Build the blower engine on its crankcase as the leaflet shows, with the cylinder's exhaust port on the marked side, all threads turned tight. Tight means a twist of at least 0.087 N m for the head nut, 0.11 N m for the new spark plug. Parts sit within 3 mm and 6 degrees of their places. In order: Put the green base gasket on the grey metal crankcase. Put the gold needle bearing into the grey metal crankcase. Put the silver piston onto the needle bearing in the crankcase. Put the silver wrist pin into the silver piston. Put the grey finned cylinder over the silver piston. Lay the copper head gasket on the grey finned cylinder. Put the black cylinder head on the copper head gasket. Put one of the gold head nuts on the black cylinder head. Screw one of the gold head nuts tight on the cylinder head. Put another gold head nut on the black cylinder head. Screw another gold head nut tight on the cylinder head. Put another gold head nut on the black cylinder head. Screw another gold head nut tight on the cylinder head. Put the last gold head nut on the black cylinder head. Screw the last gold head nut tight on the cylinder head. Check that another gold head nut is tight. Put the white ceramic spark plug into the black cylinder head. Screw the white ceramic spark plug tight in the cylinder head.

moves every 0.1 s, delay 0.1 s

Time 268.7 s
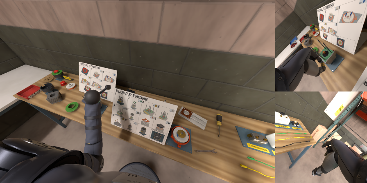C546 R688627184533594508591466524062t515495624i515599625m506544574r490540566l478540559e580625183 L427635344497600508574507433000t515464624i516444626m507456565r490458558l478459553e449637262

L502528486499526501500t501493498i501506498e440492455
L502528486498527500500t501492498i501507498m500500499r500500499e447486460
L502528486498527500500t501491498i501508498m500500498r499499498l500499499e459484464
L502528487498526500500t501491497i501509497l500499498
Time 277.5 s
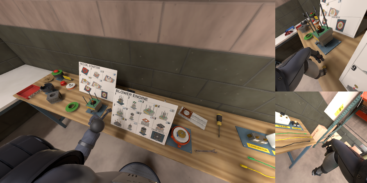C546 R688627184533594509591466524062t515494624i515599625m506544574r490540566l478540559e580625183 L431668329508597522583506445027t515475625i523433626m506433626r490460566l478461559e421630228

L500501502t500493499i500504499m500503499r500500498l500500498
L500501502t500498500i500502500m500501500r499500500l501500500
L500501501i501500500r499500500
L500501501i500499500m500499500r500500501l500500501
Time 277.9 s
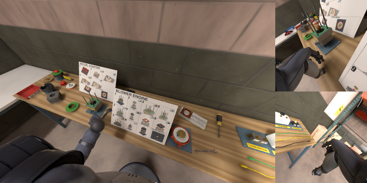C546 R688627184533594508591466524062t515494624i515599625m506544574r490540566l478540559e580625183 L431669330508597522583506445020t515471624i523436625m506436625r490460565l479461559e421630229

L500501502m500499500
L500502502
hold
L500501501
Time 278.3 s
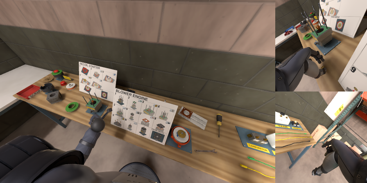C546 R688627184533594508591466524062t515494624i515599625m506544574r490540566l478540559e580625183 L431670331508597522583506445022t515472625i523435625m506435625r490460566l478461559e421631229

hold
hold
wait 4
L500504500
L500508499
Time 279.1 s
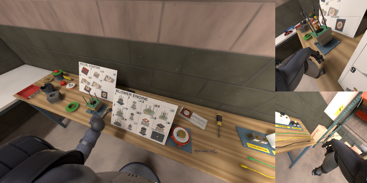C546 R688627184533594508591466524062t515494624i515599625m506544574r490540566l478540559e580625183 L431670331508597522583506445022t515472625i523435625m506435625r490460566l478461559e422631230

L500509499
L500508500500499500500
L500506500
L500504500
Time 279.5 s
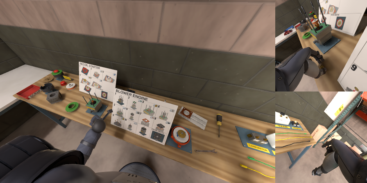C546 R688627184533594509591466524062t515494624i515599625m506544574r490540566l478540559e580625183 L431673331508597522584506445022t515472625i523435625m506435625r490460566l478461559e422631229

hold
hold
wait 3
Lt500494500i500504500m500505500
L500501500
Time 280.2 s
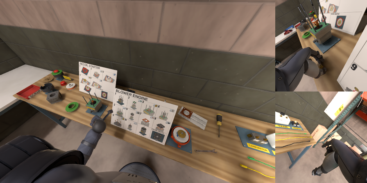C546 R688627184533594508591466524062t515494624i515599625m506544574r490540566l478540559e580625183 L431674331508597522584506446022t515472625i523435625m506435625r490460566l478461559e423631229

Li500504500m500505500
Lt500495500i500504500m500505500
Lt500495500i500504500m500505500
Li500505500m500505500
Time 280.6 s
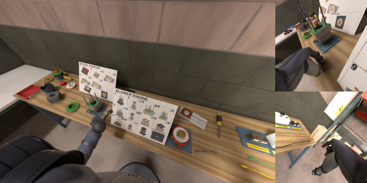C546 R688627184533594509591466524062t515494624i515599625m506544574r490540566l478540559e580625183 L431674331507597522584506446011t515466625i523440625m506440625r490460566l478461559e423631229

Lt499500500i500505500m500499500
Li500505500m500499499
Li500505500
Lt500495499i500500499m500502500
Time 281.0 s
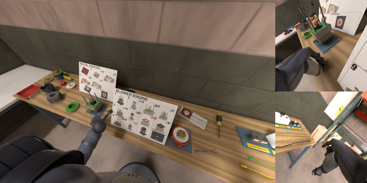C546 R688627184533594509591466524062t515494624i515599625m506544574r490540566l478540559e580625183 L431674331507597522584506446008t515465625i524445625m506440625r490460566l478461559e423631229

Lt501491498i499501499m500505499r500500498l501500499
Lt501490497r500500497l501500497
hold
Lt499494498i500501500r500500497
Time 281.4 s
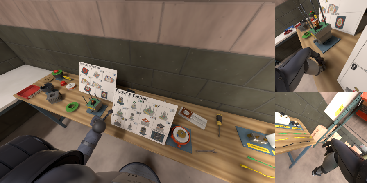C546 R688627184533594509591466524062t515494624i515599625m506544574r490540566l478540559e580625183 L431674331507597522584506446003t516462625i523447625m506440626r490460565l479461558e423631229

Lr500500497l500500498
Ll500500498
Lr500500497l500499498
hold
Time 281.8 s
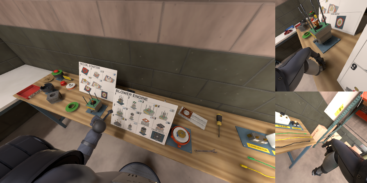C546 R688627184533594509591466524062t515494624i515599625m506544574r490540566l478540559e580625183 L431674331507597522584506446002t517462624i523448625m506440626r490460561l479460555e423631229

Lt498495498r500499498l500499498
hold
hold
Lm500505498r500499499l500499499
hold
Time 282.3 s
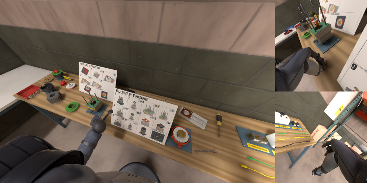C546 R688627184533594509591466524062t515494624i515599625m506544574r490540566l478540559e580625183 L431674331507597522584506446003t516462624i523448625m506440626r490459559l478459553e423631229

hold
L500491500r499499499
L500480501e495499504
L500473503500500501500m499507498
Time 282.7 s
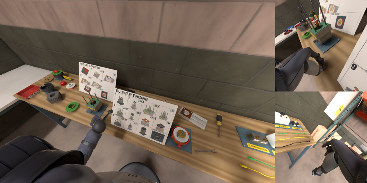C546 R688627184533594508591466524062t515494624i515599625m506544574r490540566l478540559e580625183 L431673330507597522584506446003t516462624i523448625m507440626r490458558l478458552e423631229

L501470505
L501463511501500503500
L501456518502499506500e501506529
L501451522502499506500e501505539
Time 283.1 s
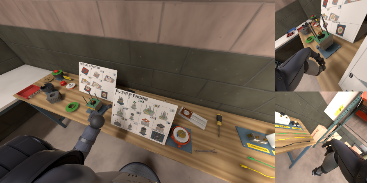C546 R688627184533594509591466524062t515494624i515599625m506544574r490540566l478540559e581625183 L431659333505597522584508446002t516462624i523448625m506440626r490458557l478458552e422632234

L500447524502499505500e502504546
L496447526502499505500e501502552
L493449528502499505500e500497555
L484455531501499505500
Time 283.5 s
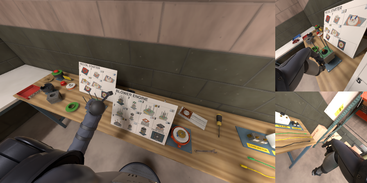C546 R688627184533594509591466524062t515494624i515599625m506544574r490540566l478540559e580625183 L430636344496597526583517447002t516462624i523448625m506440626r490458557l478458552e422634254

L475462535500499504500
L467473537499500504500t498495499m500506497
L463484537499500504500
L472503527500499503500e488491511
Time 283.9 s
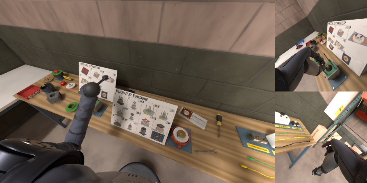C546 R688627184533594508591466524062t515494624i515599625m506544574r490540566l478540559e580625183 L420620358490596525583522448003t516462624i523448625m506440626r490458557l478458552e419629275

L484519514
L493530504503500500500
L499532500505500500500
L500529498505500500500
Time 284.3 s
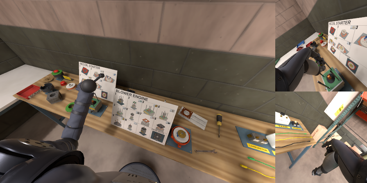C546 R688627184533594508591466524062t515494624i515599625m506544574r490540566l478540559e581625182 L411626366487596526583525449003t516463625i523448625m506441626r490458557l478458552e417628275

L500523498504500500500
L500513499
L500505500
hold
